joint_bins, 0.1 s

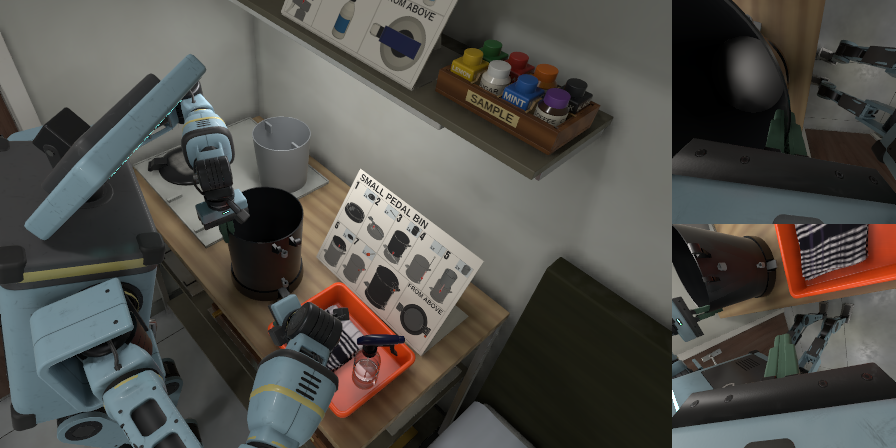R joints 113 84 -93 129 124 -67 31, 327 -250 255, -5 63 -77, 13 -76 -63, 0. L joints 110 28 -90 129 -89 89 14, 327 75 202, 4 -1 -100, -100 -7 -4, 3. Torso joints 476. Base. Camera 123 -787 1137, 36 60 -72, 88 -47 5

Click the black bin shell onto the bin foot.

128 128 128 128 128 128 128 0 128 128 128 128 128 128 128 0 128 128 128 128
